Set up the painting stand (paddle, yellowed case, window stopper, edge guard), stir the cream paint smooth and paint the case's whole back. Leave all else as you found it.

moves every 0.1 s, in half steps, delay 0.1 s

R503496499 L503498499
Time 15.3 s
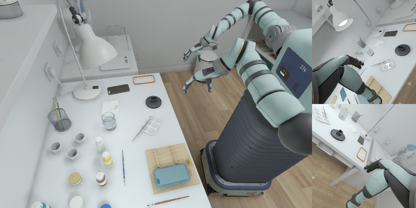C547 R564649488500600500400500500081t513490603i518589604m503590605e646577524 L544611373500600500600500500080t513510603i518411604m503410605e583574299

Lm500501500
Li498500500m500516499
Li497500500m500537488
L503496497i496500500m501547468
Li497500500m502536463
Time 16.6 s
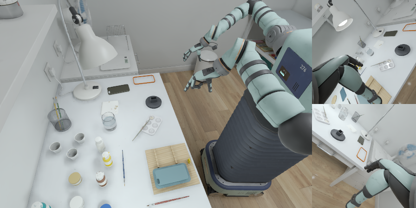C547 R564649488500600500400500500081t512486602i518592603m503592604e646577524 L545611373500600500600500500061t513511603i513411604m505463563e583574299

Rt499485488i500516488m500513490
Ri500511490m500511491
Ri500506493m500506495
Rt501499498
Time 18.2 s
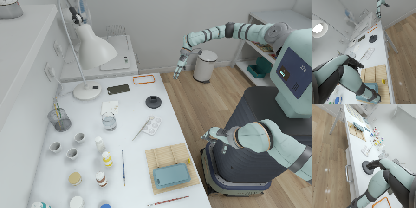C547 R541658460500600499450499413081t512481599i518598599m503599601e619609513 L557638325500600500572500431052t513506604i513418606m505463563e625586260

R456516443501438503500t500507503m500494503 L527552403500546500500t500499500i500497499
R456516443499440502500t500506503i500496503m500495503 L527552403498546499500t500496501i500499500
R457514446500440500500t500505502i500494502m500495502 L527552403497546501500t500488501i500509501m501500498
R471510460502456501500t500502501m500495501 L527552403499546502500t500499500i499500500m501500500
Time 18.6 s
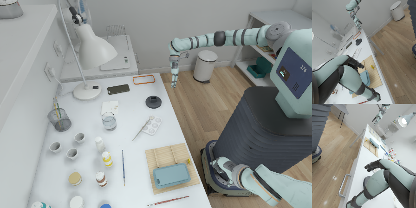C547 R531663447500600498496498400081t512489603i518592603m503592604e601615496 L562650303500600500545500411050t513503605i513419606m505463563e636586256

R490502483501482503500t500505502i500495502m500498501 L529552404500548500500t500487501i500511501m500500499
Rt501521503i500488502m500493501 L530552406498548499500t500505499i500495498m500500501
Rt501501500i500502499m500498500 L529552408498546499500t500495500i500504500m500500499
Rt500496499 L520538435498534499500t501482499i501516500m500500498
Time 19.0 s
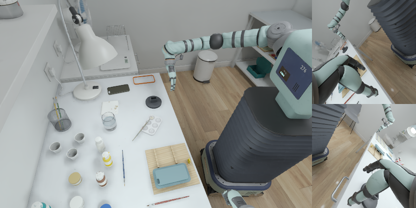C547 R528664443500600498510498401070t513500606i517579607m503586605e593615486 L568663280500600501512501401040t513497606i513424607m505463562e637594256

Rm500502500 L509516473t500505499i500496499m500500501
Ri500504499 L503500497496506500500
hold
Li500494499
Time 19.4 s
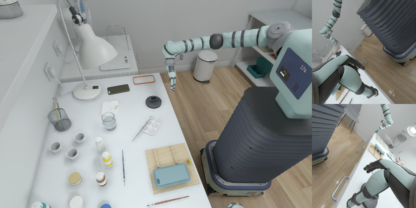C547 R528664443500600498510498401081t513492604i517587605m503587605e593615486 L570666274500600500501500400043t513498605i513422606m505463562e635598257

hold
L501496503
R504494502 L501494503
L503494503
hold
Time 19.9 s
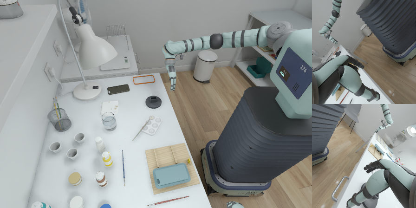C547 R528663443500600498510498400081t512492604i517587605m503587605e593615486 L570666274500600500501500400049t513503604i513419605m505463563e635598257

hold
L501496503
hold
B504496502
B510490505
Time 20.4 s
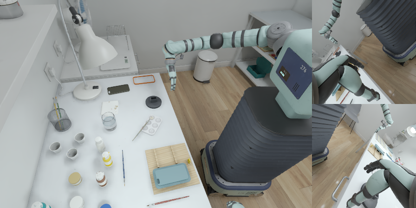C547 R528663443500600498510498400081t512492604i517587605m503587605e593615486 L570666275500600500500500400049t513503604i513419605m505463563e635598257

B518483508
B525477511
B531471514
B536466516
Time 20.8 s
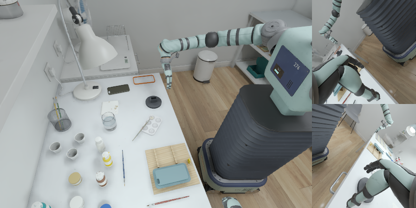C547 R520663447500600498512498401081t512492604i517587605m503587605e583615491 L565666279499600500503500400049t513503604i513419605m505463563e631598263

B541461518
B544458520
B547456521
R501498503 B549455521
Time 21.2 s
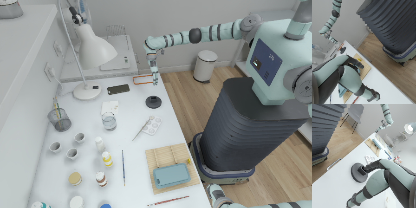C547 R499663455500600498518498402081t512492604i517587605m503587605e560615503 L554666290500600500508500400049t513503604i513419605m505463563e620598278

B549455522
B547456521
B544458520
B541461519
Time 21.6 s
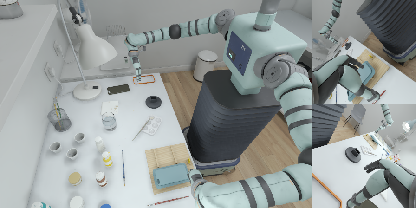C547 R473664463500600498524498403081t512492604i517587605m503587605e531615515 L538666302500600500515500401049t513503604i513419605m505463563e606598295

B537465517
B532470514
B526476511
B519483508
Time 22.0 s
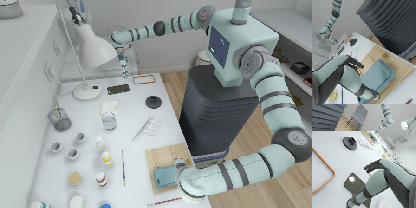C547 R453664469501600498529498404081t512492604i517587605m503587605e508615524 L526666311500600500520500402049t513503604i513419605m505463563e594598307

B511489505
B504495502
hold
hold
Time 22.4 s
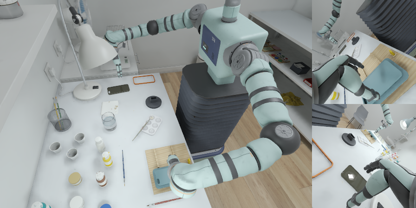C547 R445664471501600498531498405081t512492604i517587605m503587605e500615527 L522666314500600500522500402049t513503604i513419605m505463563e590598311

hold
hold
hold
hold
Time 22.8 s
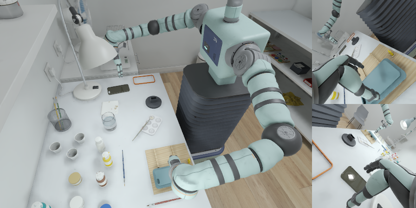C547 R446663470500600498531498405081t512492604i517587605m503587605e500615526 L522666314500600500522500402049t513503604i513419605m505463563e590598311

hold
hold
hold
L501518503
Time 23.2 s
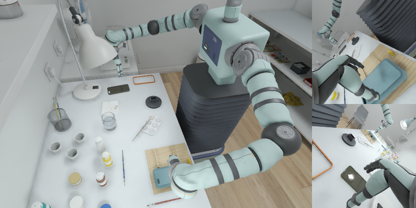C547 R446663470500600498531498405081t512492604i517587605m503587605e500615526 L522666314500600500522500402049t513503604i513419605m505463563e590598311

L501540503
L501544503500498500500
L501538503
L501526503
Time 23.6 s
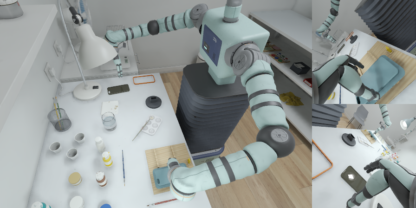C547 R446663470500600498531498405081t512492604i517587605m503587605e500615526 L522673314500600500522500403049t513503604i513419605m505463563e589603312

L502514501
hold
hold
Lt500497500i500503500
